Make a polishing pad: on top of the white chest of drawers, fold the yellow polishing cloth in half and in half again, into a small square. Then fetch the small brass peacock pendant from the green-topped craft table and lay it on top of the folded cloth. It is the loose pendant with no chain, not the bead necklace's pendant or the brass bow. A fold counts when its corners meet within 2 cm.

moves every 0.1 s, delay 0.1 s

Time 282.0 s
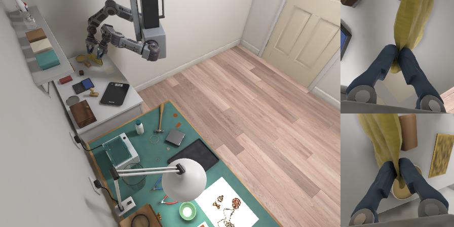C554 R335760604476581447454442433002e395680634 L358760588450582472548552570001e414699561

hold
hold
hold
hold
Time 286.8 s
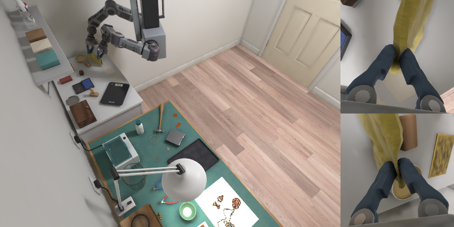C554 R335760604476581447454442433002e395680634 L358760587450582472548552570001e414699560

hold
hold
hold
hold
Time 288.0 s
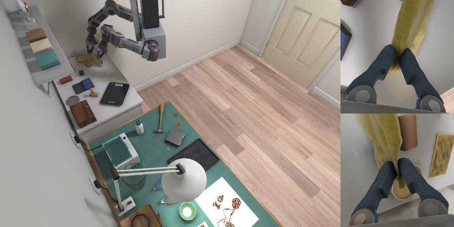C554 R335760604476581447454442433002e395680634 L358760587450582472548552570001e414699560

hold
hold
hold
hold
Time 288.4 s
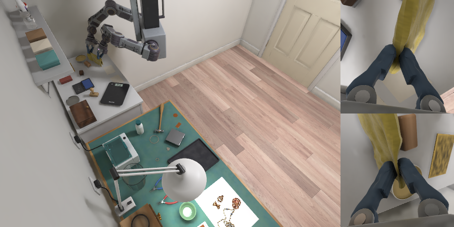C554 R335760604476581447454442433002e395680634 L358760587450582472548552570001e414699560

hold
hold
hold
hold
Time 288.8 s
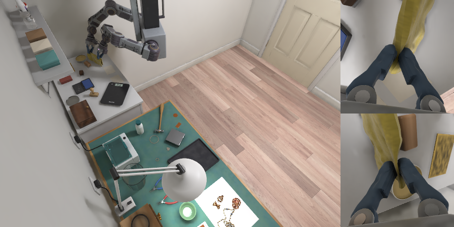C554 R335760604476581447454442433002e395680634 L358760587450582472548552570001e414699560

hold
hold
hold
hold
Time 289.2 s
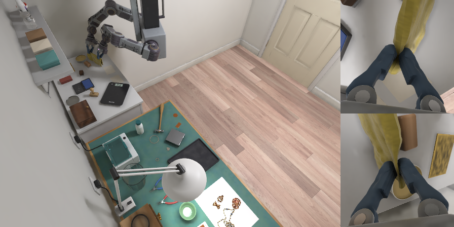C554 R335760604476581447454442433002e395680634 L358760587450582472548552570001e414699560

hold
hold
hold
hold
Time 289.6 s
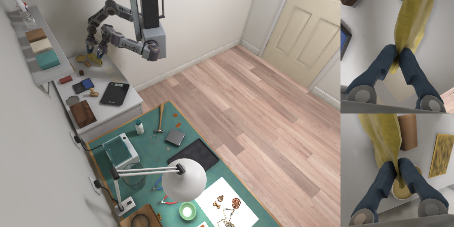C554 R335760604476581447454442433002e395680634 L358760587450582472548552570001e414699560

hold
hold
hold
hold
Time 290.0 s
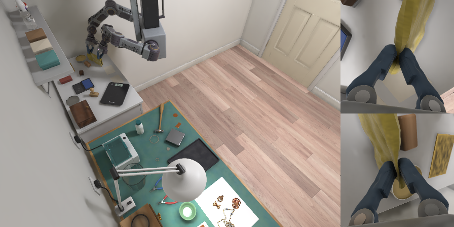C554 R335760604476581447454442433002e395680634 L358760587450582472548552570001e414699560

hold
hold
hold
hold
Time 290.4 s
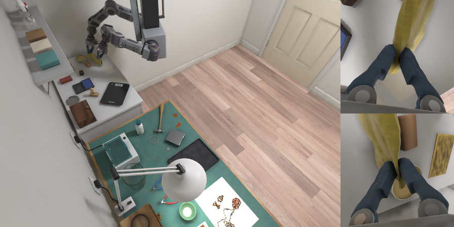C554 R335760604476581447454442433002e395680634 L358760587450582472548552570001e414699560

hold
hold
hold
hold
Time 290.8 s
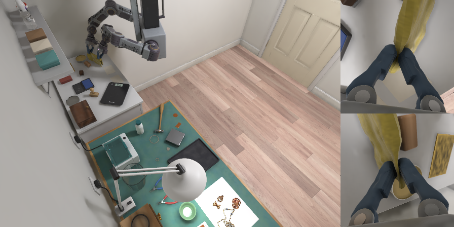C554 R335760604476581447454442433002e395680634 L358760587450582472548552570001e414699560

hold
hold
hold
R500500500500501500500 L499500500500501500500
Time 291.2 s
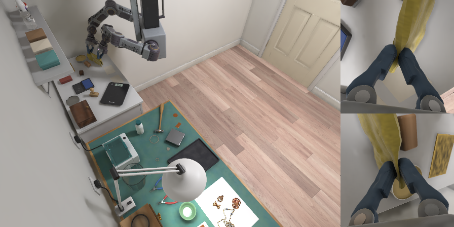C554 R335760604476581447454442433002e395680634 L358760587450582472548552570001e414699560

R501500500499506500500 L496500497499506501500e500494491
R503500500499513501500 L493499494499513502500e499488482
R504500501499518501500 L491499491498518502500
R505499501499521501500 L490499489498521502500
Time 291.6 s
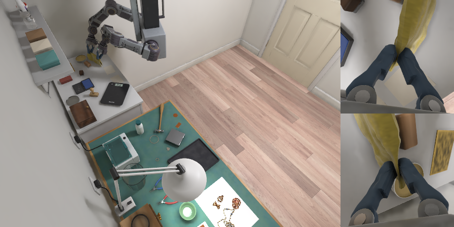C554 R335760604471580448449441437002e396679634 L356760586447581476553554566001e414698559

R505499503500522501500 L489500489498522502500
R504499503500522501500e516486489 L488499490498522503500
R504500502500522501500e515486494 L489499490498522503500
R505500502499523501500e513486498 L489499489498522503500
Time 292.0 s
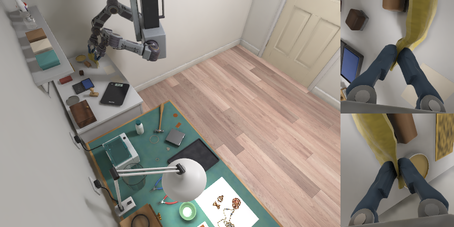C554 R336760605459580456437440451002e401675629 L353760583441580487565556551001e413695549

R505500502499522501500e513488499 L489499489498522503500
R505501502499521501500e511490500 L490500490497521504500
R505506502498515505500e504495503 L494506494496515507500
R506513502496509509500e496502503 L500514498495508510500
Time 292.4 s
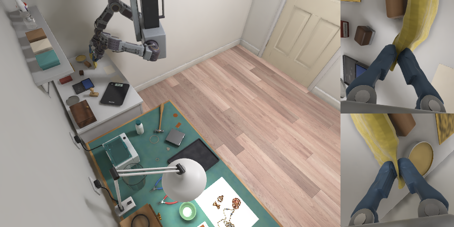C554 R338760605449579466428439468002e405671629 L349760580437577499573560533001e413693539

R509520504495504513500 L506520502494503513500
R513523505494501516500 L511523505494501515500
R517522507494500516500 L516522507494500516500
R520520508494500515500 L520520508494500515500e494519516
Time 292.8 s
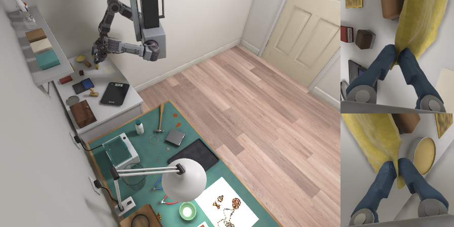C554 R341766606437569465435428475002e403673629 L351766580427568497565571526001e412696538

R521519509495500512500 L522520509495500512500e494522517
R521520509496500510500 L521520509496500510500
R519520508497500508500 L519520509497501509500
R516519507497500507500 L516519508497501507500
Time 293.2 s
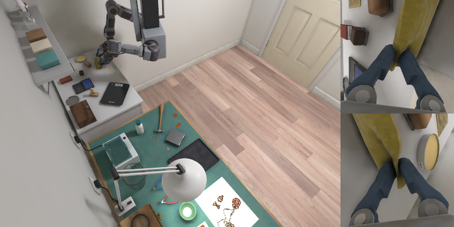C554 R347772609429558461445419479002e398678629 L357772583418557494555581522001e411702543

R511514505 L512513505498500505500
hold
L502503501
L500501500
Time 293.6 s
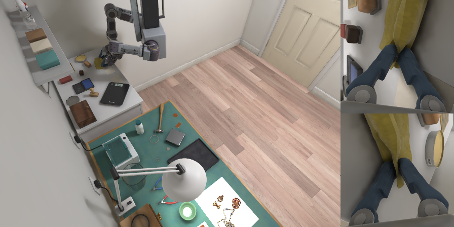C554 R351777610426554460449416481002e395684629 L361776584415552494550584520001e410706548

hold
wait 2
R500499500500500500506 L500498500500500500510
R500497500500500500514 L500497500500500500515
R501495500 L501495500
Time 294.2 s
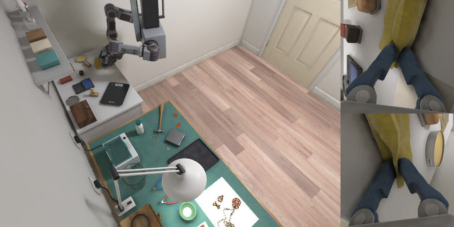C554 R351777610426554460449416481003e394684629 L361776584415552493550584520001e410707549

R504494501500500500514 L503494501500500500518
R513495505 L511493503
R520495507500501498510 L519492505500500499513
R521490507498505495500 L523488499502500495500e502487498
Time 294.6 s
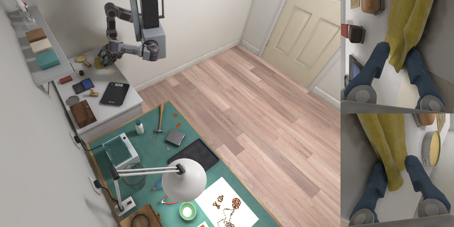C554 R351775611426553460450416481021e395682629 L362775585415552493550584520021e410706549

R518486503497509490513 L522484490503500492512e504475485
R514484499495513487500 L519481480505500489500e508463474
R509483497495516485509e530468498 L515480474505500487509e511460465
R506483497495518484500e528472501 L511481473505500486500e514464459
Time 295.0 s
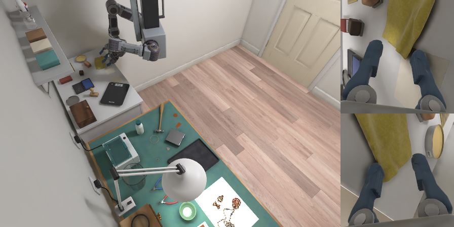C554 R358771612427558463442420487037e400676629 L369770583419558495556580522037e411700546

R504484496495519484505e524475506 L508482475504500485506e514472456
R503486495496519485500e521480504 L505484477504500485500
R502487494496520485504 L502485480503500485503
R502489494496520486500 L500486482502501486500
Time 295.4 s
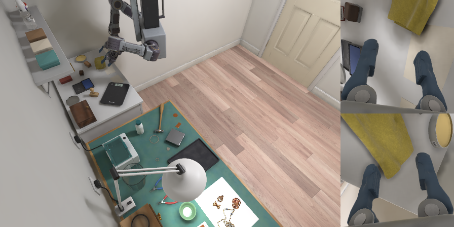C554 R359766611432568473428430504046e408668630 L372765575428570497567570526047e415690533

R502490494496520486503 L498487483502501486503
R502491493496520486500 L497489484501501487500
R502492493497520486500 L496490485501500487500
R502493492497519486500 L495490486500500487500
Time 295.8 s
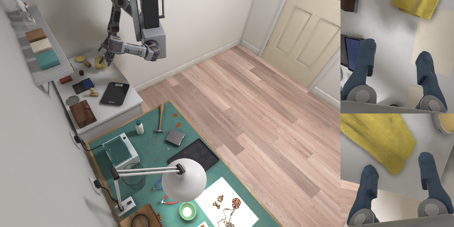C554 R360763609439577484421443523053e413664629 L371761569440580499577558526052e419687524

R502493492497519486505 L495490487500500487505
R503493492496519486500 L494491487500500487500
R503493492496520486503 L495491487500501487503
R503494493497520486500 L495491487500501487500
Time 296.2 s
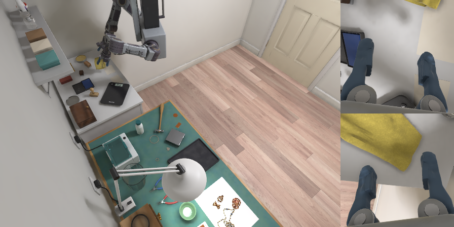C554 R361761606449586492421456542058e415663629 L370758565452588499584547526057e421685521

R502494493497520486500 L495491487500501487500
R502494492497519486500 L495491487500500487500
R502493493496520486505 L495491488501500487505
R503493492496520486500 L495490488501500487500
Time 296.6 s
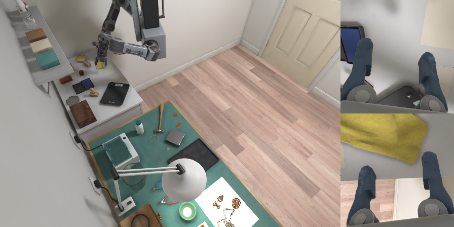C554 R362759604461592499426470560060e414663630 L368755561465593500590534525060e422684520

R503493492496520486503 L495490487501500488503
R503493491497519486500 L495490487500501487500
R503493492497519486500 L495490487500501487503
R503493492497519486500 L495490487500500487500e496494522
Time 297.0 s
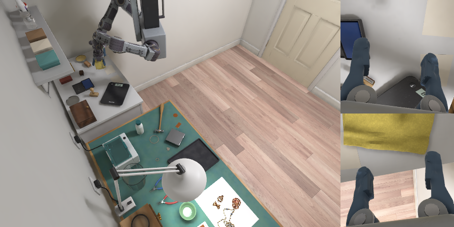C554 R362757601476597502437483576067e412664632 L367752557478598500594521525067e422683523

R503493491496519486505 L495490487500500487500e496493526
R503492490496520486500 L495490487500500487500
R502493491496519487500 L494489487500501488500
R501494494498514490500 L495492491500501491500
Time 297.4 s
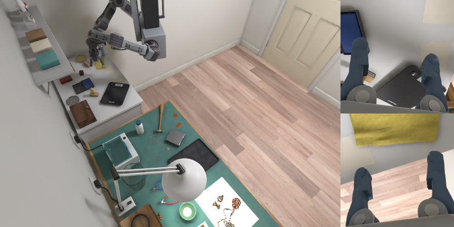C554 R363754598491600501453495588072e408666633 L365749552492600500597507525070e420681530

L497495495
hold
R501500499
hold
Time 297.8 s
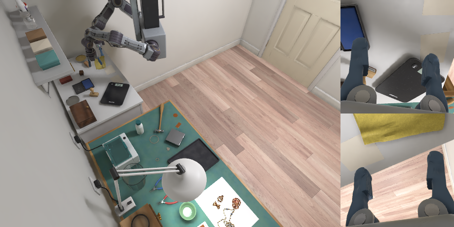C554 R364753597500600500464500593072e406668634 L364747550500600500597500524070e419682536

hold
R497508500500501500490
R494516501500501500479
R491525501500502500500
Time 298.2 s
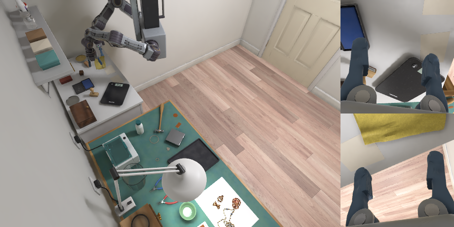C554 R363754597500600500464500593072e406668634 L364747550500600500597500524070e419682536

R490529501500503500467
R490532501500504500500
R489533501500504501477
R491535500
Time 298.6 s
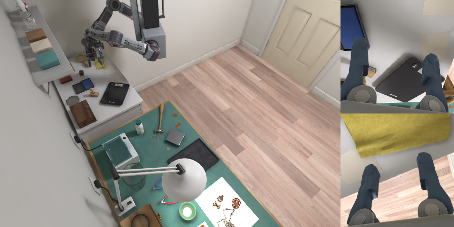C554 R360763597501600500467500595045e401673632 L364747550500600500597500524070e419682536

R492536500499502501500
R495534500
R496529500
R498522500500500500500
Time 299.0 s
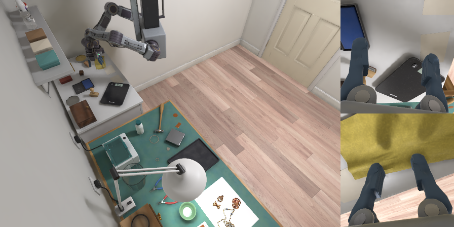C554 R358774597500600500470500595035e396680630 L364747550500600500597500524070e419682536

R499516499
R500510500
R500505500
hold
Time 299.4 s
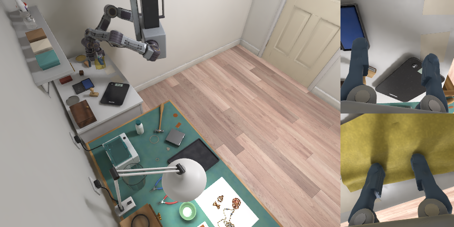C554 R357779597500600500469500595035e394684629 L364747550500600500597500524070e419682536

hold
R501504500500500500490
R501505500500500500490
R501505500500500500490
hold
R501505500500500500490
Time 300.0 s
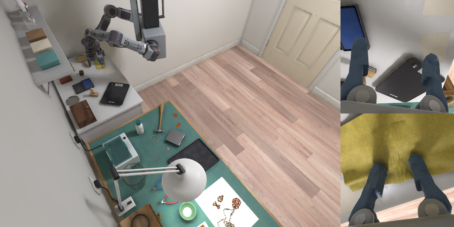C554 R357779597499600500470500595026e394684629 L364747550500600500597500524070e419682536

R502505501500500499490
R502505501500500499490
R502505501500500499490
hold
R502503500
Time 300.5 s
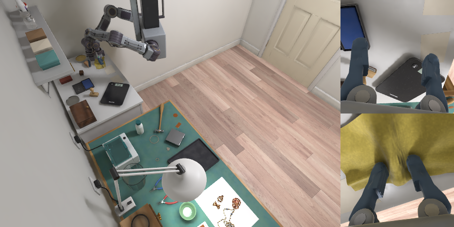C554 R357779597500600500470500595025e394684629 L364747550500600500597500524070e419682536

R501495501501498500490
R501484501502495501491
R499470501503492501493
R497460501503490502495
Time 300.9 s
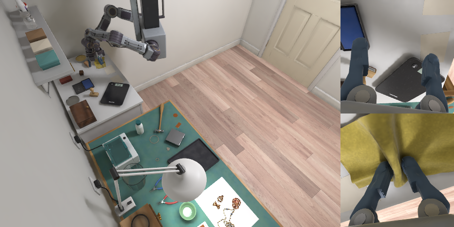C554 R358778597500600500468500595010e395683629 L364747550500600500597500524070e419682536

R496464501504487504500
R495473501505483506500
R494484502505480508500
R494490501505479509500
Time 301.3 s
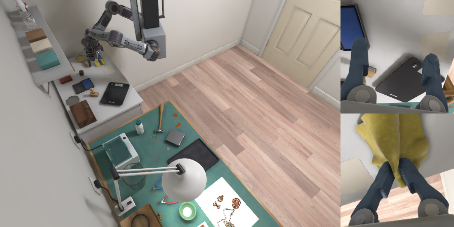C554 R356767598495600504456494590003e400676628 L364747550500600500597500524070e419682536

R493494501505479510500
R493496501505479510500
R493497501505478510500
R493497501505478510500
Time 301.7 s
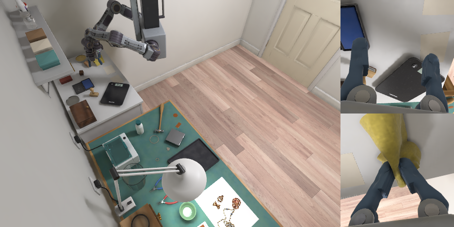C554 R354764598484598507438484577003e405674624 L364747550500600500597500524070e419682536

R493498501504478510500e508495497
R494499500504479510500e504496501
R494499500504479510500e501497505
R494499500504479510500e500497505
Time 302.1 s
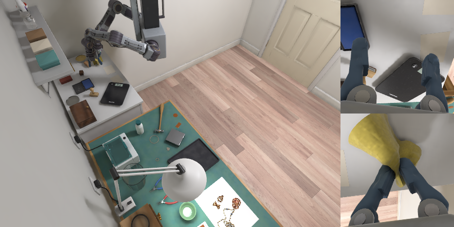C554 R352763598472596507424474559003e407672623 L364747550500600500597500524070e419682536

R493499500504479511500e501497504
R493499500505478511500e500497504
R494499500505478511500e499497505
R494499500505478510500
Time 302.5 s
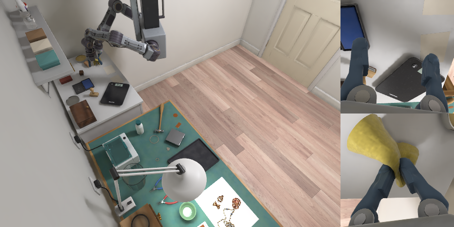C554 R350763598460592503416462539003e407671624 L364747550500600500597500524070e419682536

R494499500504479510500 L500500500
R494500500504479510500
R494499500504479510500
R494499500504479510500
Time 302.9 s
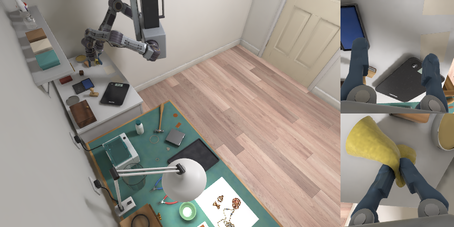C554 R348763598450587497414451517003e408670625 L364747550500600500597500524070e419682536

R494499499504479510500
R493499499504478511500
R493499500505478511500
R494499500504479510500
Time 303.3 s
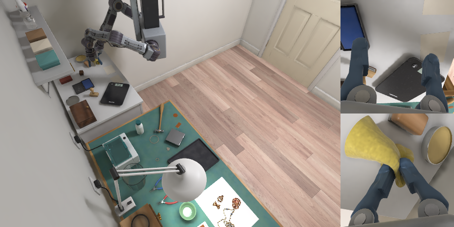C554 R346763598443581488419442495003e408670625 L364747550500600500597500524070e419682536

R496499500503485507500
hold
hold
hold
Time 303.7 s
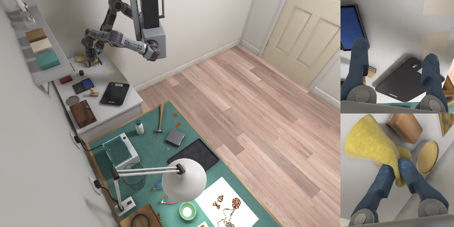C554 R345762598439577481427436478003e408670626 L364747550500600500597500524070e419682536

hold
R502506501499500504500
R504512502497500509500e492509498
R509517503496500512500e487513499
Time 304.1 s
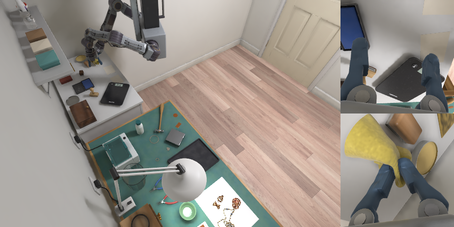C554 R345763598437575480428434477003e407670626 L364747550500600500597500524070e419682536

R514518504495500514500e484516501
R518517506496500514500e484518499
R520517506496500513500e486519494
R520517506497500511500e486522492
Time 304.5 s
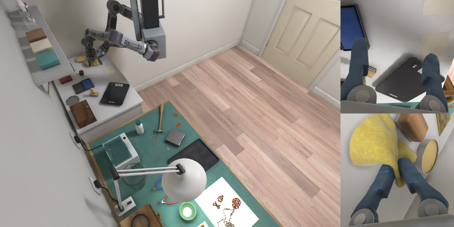C554 R349769600427564477439423481003e403674626 L364747550500600500597500524070e419682536

R519518505497500509500e484526492
R517519505497500507500e481529496
R515517504498500506500e481529499
R510512503e486522501
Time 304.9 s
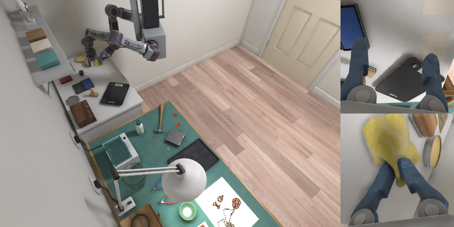C554 R355774601421556475446417483003e398681624 L364746550500600500597500524070e419682536

hold
hold
hold
hold
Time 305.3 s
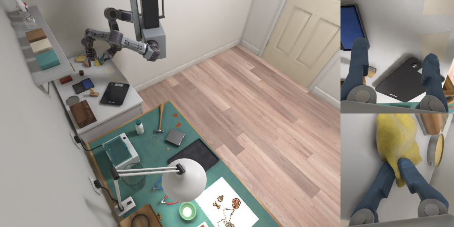C554 R357776602420554475448416484003e395687624 L364747550500600500597500524070e419682536

hold
R500499500500500500506
R500497500500500500512
R500496500
R501495500500500500519
R505494502
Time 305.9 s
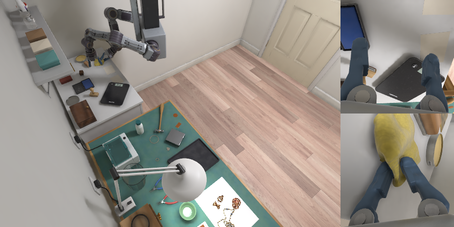C554 R357776602420554475449416484013e395686625 L364747550500600500597500524070e419682536

R512492504500500499515
R519489506501500496500
R523485508503500492512
R520481508505500486500
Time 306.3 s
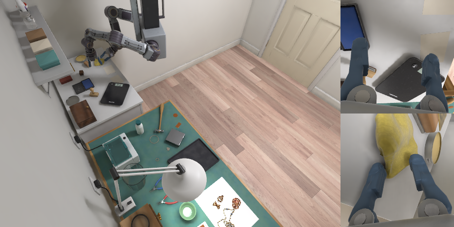C554 R361773603421556475447417483032e396684625 L364747550500600500597500524070e419682536

R515478507506500481511
R508476505507500478500
R503475504507500476509
R495476504507500476500
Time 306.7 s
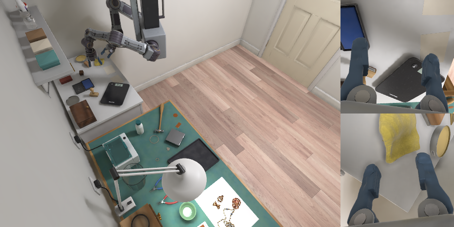C554 R365766605432571480432429479048e401673636 L364747550500600500597500524070e419682536

R488477506507500475507
R482478508506501475500
R479478509506501475506
R478478510506502476500
